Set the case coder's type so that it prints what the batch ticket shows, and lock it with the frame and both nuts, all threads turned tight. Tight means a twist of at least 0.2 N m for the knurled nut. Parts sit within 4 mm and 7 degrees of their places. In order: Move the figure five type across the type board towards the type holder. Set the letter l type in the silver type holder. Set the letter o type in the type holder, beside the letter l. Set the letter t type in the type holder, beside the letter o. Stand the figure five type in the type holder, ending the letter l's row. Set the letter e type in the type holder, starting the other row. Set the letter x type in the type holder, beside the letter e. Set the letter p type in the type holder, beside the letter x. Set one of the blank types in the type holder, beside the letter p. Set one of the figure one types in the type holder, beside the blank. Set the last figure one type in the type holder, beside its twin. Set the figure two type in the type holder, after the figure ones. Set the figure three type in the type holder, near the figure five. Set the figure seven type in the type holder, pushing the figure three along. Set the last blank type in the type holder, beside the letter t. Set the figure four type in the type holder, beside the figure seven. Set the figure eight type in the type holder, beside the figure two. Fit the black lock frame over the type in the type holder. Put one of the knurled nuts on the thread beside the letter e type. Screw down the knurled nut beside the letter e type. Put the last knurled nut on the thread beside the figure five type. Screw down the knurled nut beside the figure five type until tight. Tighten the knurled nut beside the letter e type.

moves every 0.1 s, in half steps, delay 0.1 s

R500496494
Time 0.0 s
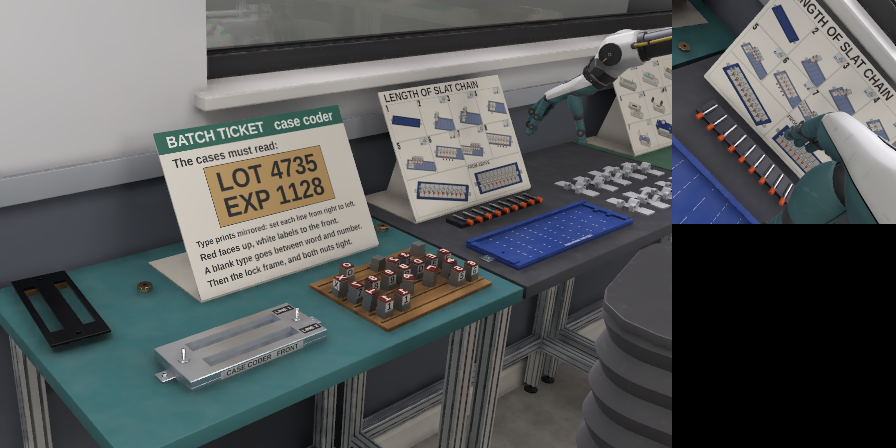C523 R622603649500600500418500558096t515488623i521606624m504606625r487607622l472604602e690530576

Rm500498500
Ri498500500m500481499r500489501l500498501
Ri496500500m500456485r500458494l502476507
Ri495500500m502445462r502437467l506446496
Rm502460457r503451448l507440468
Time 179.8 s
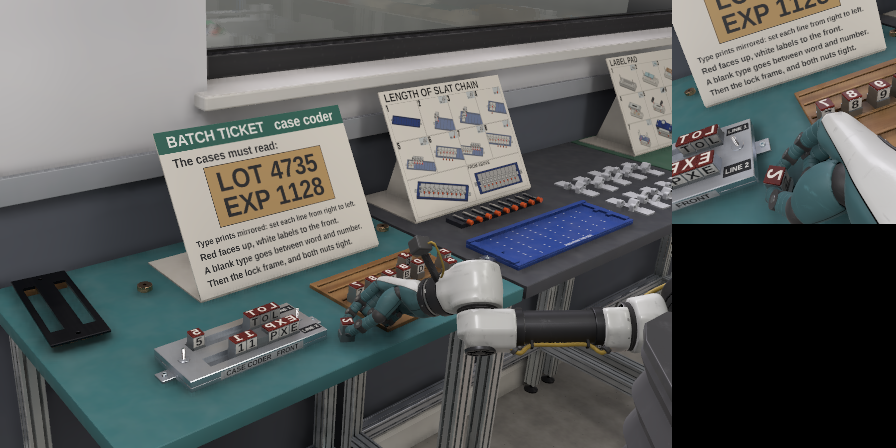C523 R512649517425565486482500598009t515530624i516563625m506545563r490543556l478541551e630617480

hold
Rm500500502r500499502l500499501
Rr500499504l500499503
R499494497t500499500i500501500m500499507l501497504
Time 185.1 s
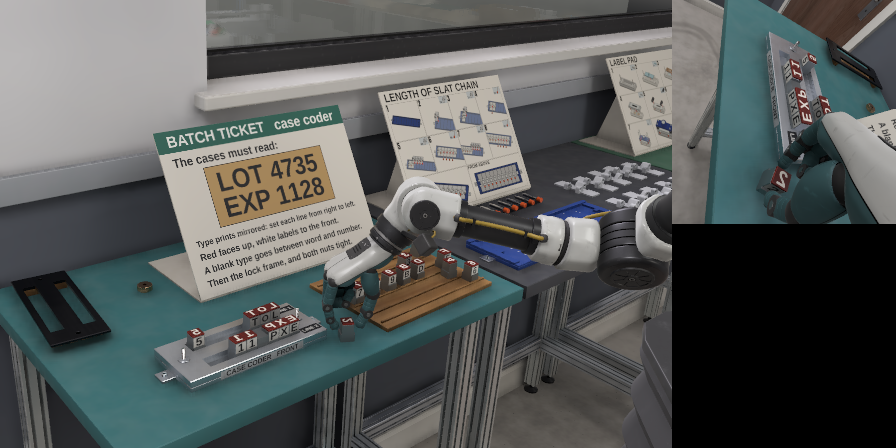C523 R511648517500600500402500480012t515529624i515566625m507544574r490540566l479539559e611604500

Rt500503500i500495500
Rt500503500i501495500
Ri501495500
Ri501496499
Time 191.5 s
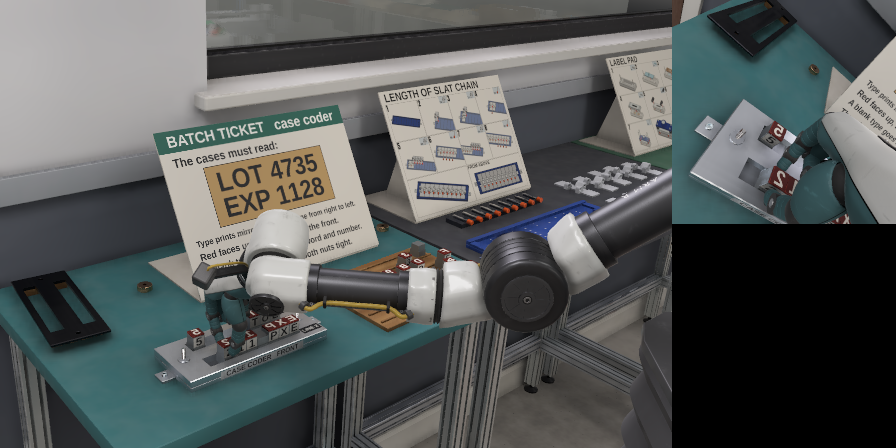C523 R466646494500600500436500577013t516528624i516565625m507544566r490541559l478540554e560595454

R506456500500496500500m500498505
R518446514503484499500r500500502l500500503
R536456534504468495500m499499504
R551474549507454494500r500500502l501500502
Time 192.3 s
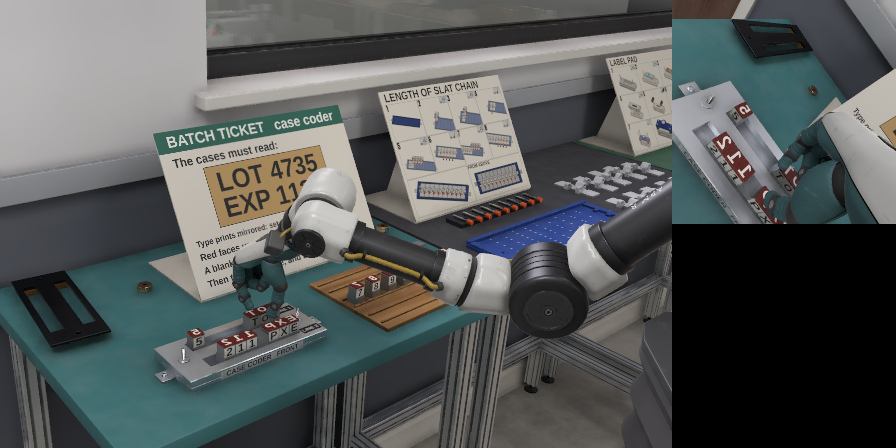C523 R480637509503600508408499540013t515527624i515567625m506542573r490540565l479540559e574605470

R559494557508444497500m500501501
R560494560510444498500m500501501
R563494561510444498500
R568492565511444500500
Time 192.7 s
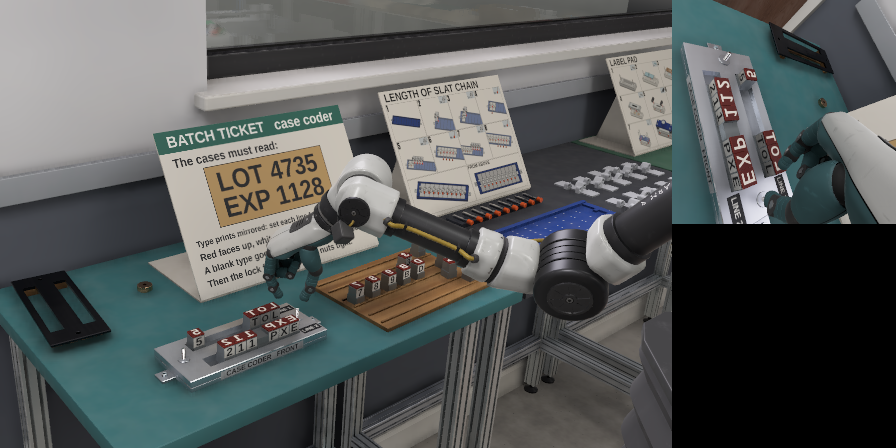C523 R491636521500599515400500503014t515527624i515567625m506543574r490540566l479540559e587605487

R573492569510444502500l500499501
R578494578512444503500
R584494585512446503500
R587494588511450505500
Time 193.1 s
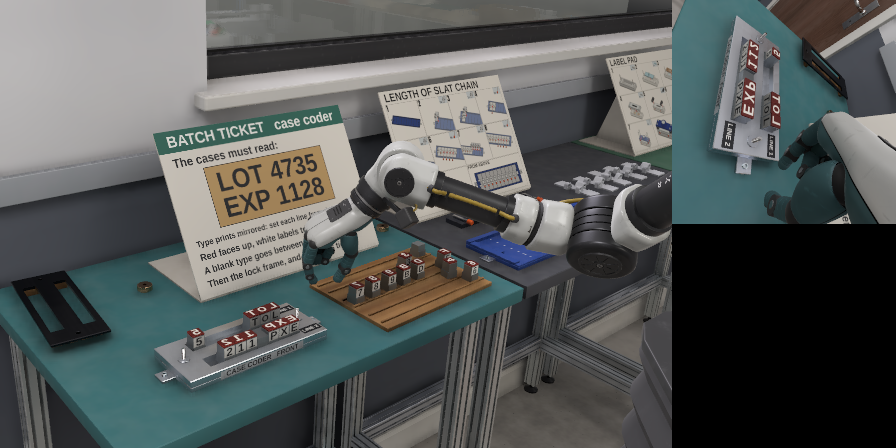C523 R505636536492597522406500466014t515527624i515567625m506543574r490540566l479539560e604596506

R590494590512454507500
R590494590512460507500
R592494592512464507500
R588494591510470508500
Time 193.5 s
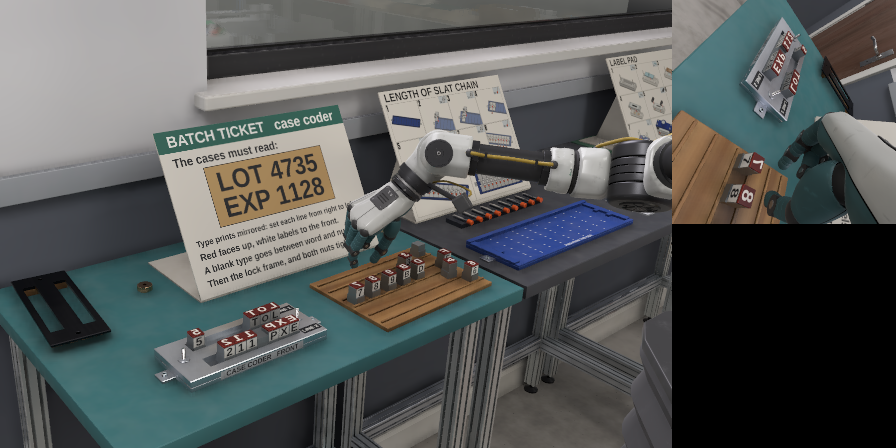C523 R522635553481595526420500441014t515527624i515567625m506543574r490540566l479539560e620577522

R587494588510472508500
R579498581510474508500
R571504573508476508500
R553516555506482507500
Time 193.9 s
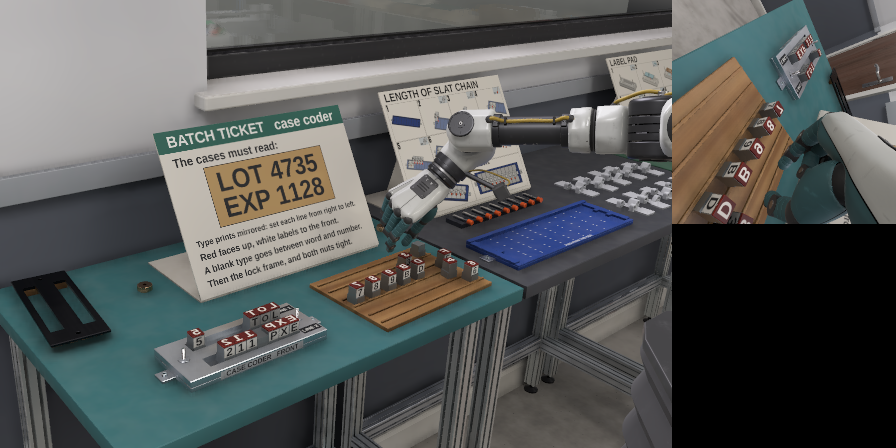C523 R537635570471592528431500428014t515527624i515567625m506543574r490540566l479539560e623565527

R533526535502488505500
R515526515501494503500
hold
hold
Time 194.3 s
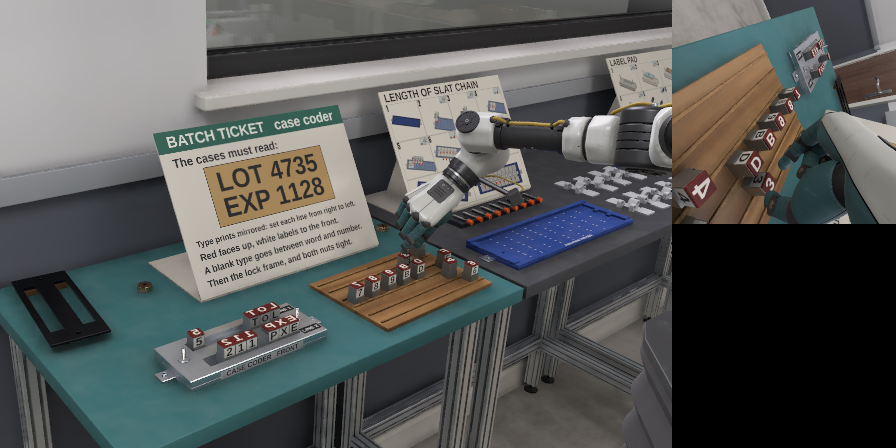C523 R541640576467591527435499424014t515527624i515567625m506543574r490540566l479539560e619570525

hold
hold
R502496496
hold
R498502499
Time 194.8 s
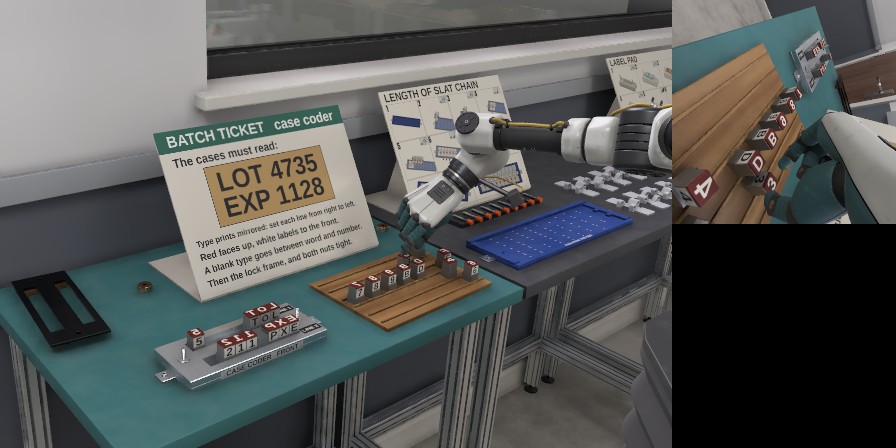C523 R541640576467591527435500424014t515527624i515567625m506543574r490540566l479539560e619571525

R494508500501500498500
R491516501
R491518501
R493518501
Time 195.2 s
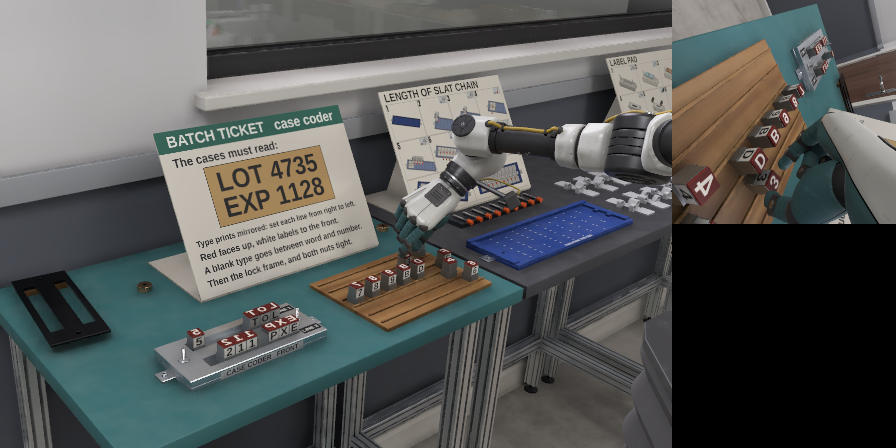C523 R540643577468591527435500424014t515527624i515567625m506543574r490540566l479539560e613575523

R494512500
R497506497
R502502496
hold
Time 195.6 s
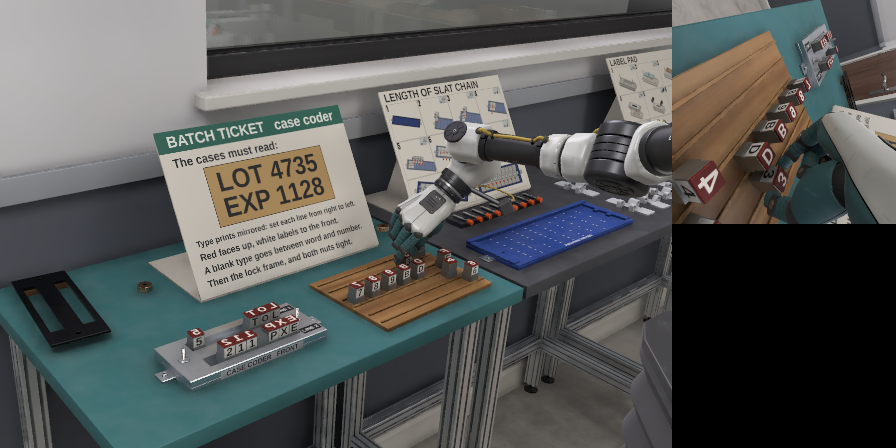C523 R539646578468591527435500424014t515527624i515567625m506543574r490540566l479539560e609577521

hold
hold
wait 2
R501494492
R500494489
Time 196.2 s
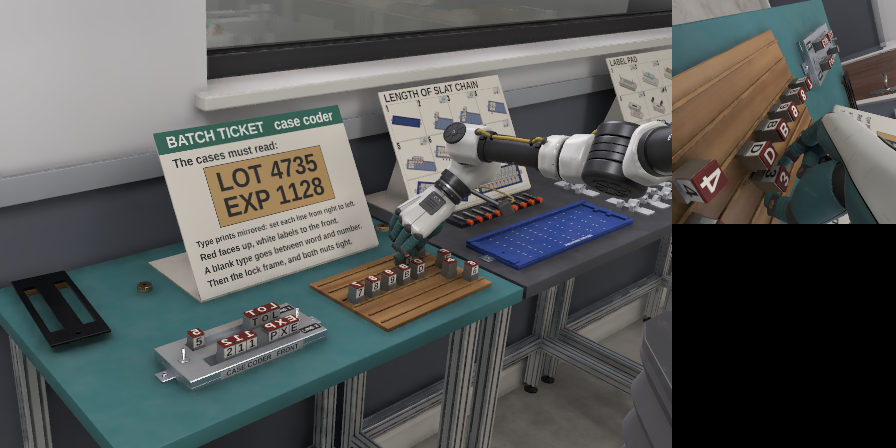C523 R539646578468591527435500424014t515527624i515567625m506543574r490540566l479539560e609577521

hold
hold
hold
Rt500504500i501495500
hold
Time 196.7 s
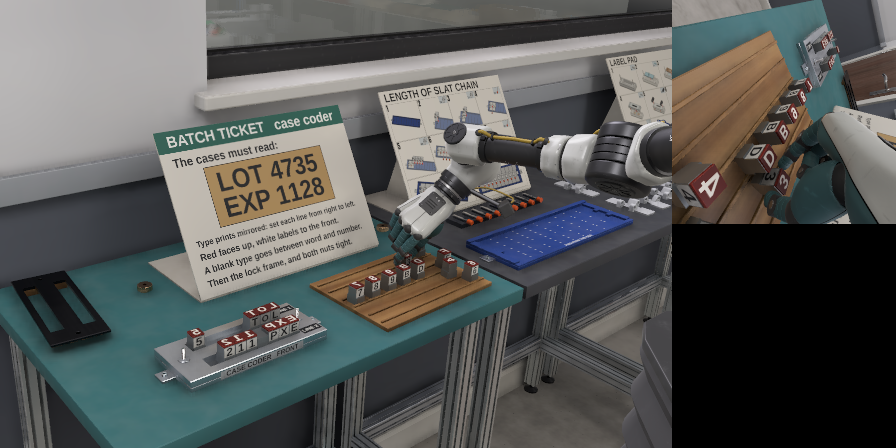C523 R538646577468591527435500424013t515527624i515566625m506543574r490540566l479539560e610577521

Ri500495500
Rt500503500i500495500
Rt500499500i500499500
Rt500507498i501492497m500500499r500500499l500501499
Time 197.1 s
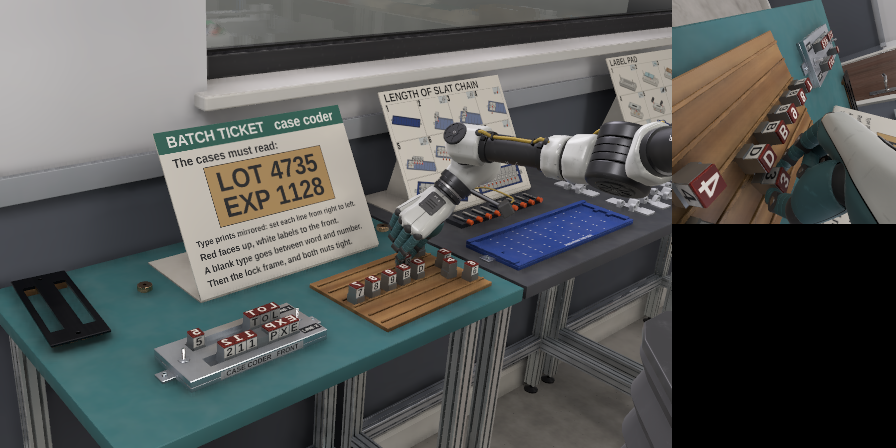C523 R538646577468591527435500424009t515529624i515562626m506543574r490540566l479539560e610577521

Rt501515496i502486495m500500497r500500497l501500497
Rt502520493i503482493l501500497
R502490494m500500497r500500497l501500497
R503470497i503482493m500500497r500500497l501500497
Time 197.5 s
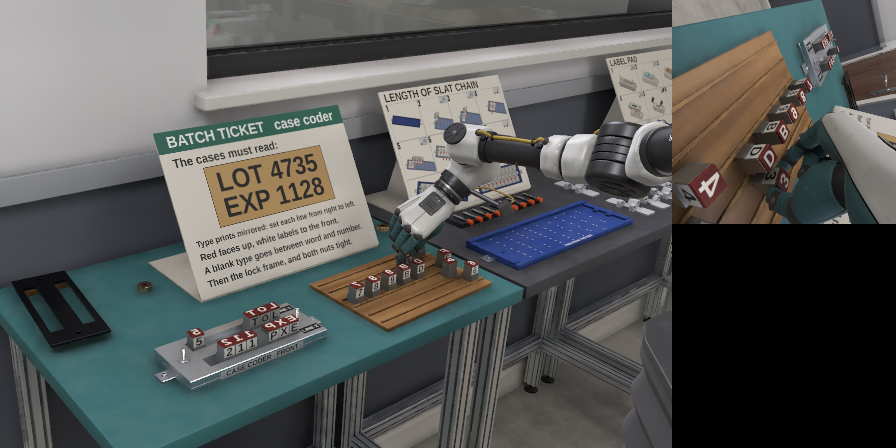C523 R538646577468591527435500424006t515531624i516560625m506544571r490540563l479539557e610577521

R500446496m500500497r500500497
R488428482m500500497r500500497l500500498
R470426464498502499500
R445442440m500500497r500501497l500501498
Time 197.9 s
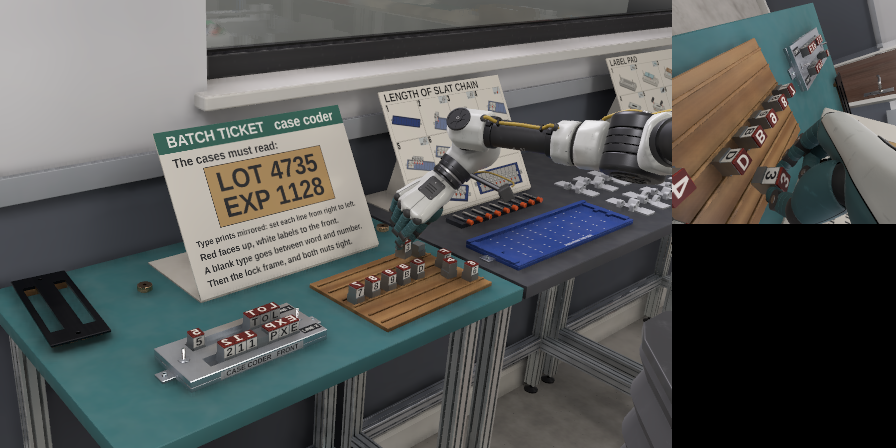C523 R536635575469591527435500424006t515531624i516560625m506544568r490540559l479539554e617571525

R426466424497504497500
R412486414497506497500m500500497l500501498
R408492414497506497500
R410494415497506497500m500501498r499501499l500501499
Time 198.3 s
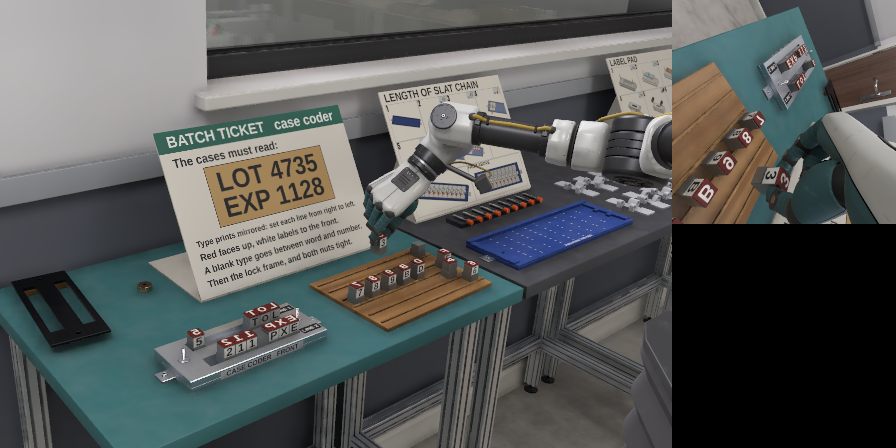C523 R520631560472592526432500426006t515531624i516560625m507544564r491541557l479540552e613577521

R412494416497504497500
R412494416497506497500
R412494416r500502499l500501499
R412494416496506498500
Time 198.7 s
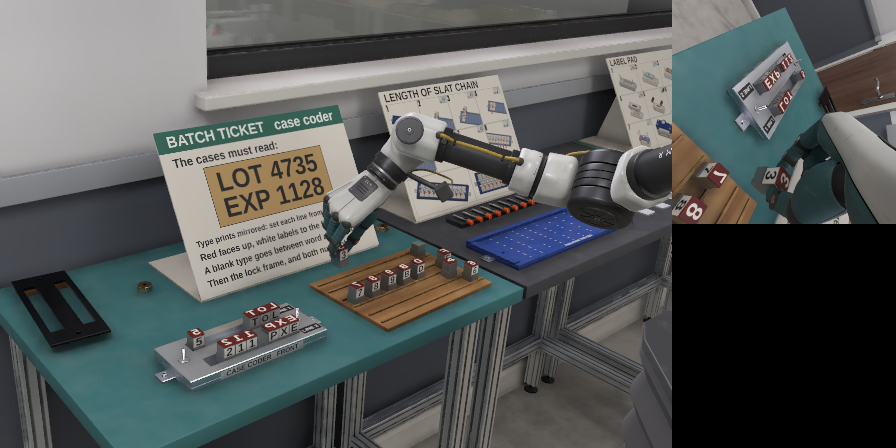C523 R503631544475593525430500429007t515531623i516560625m507545563r490542556l478541551e598589511

R412494416497506497500
R414494416497506497500
R414494414499504497500
R414494416499504497500
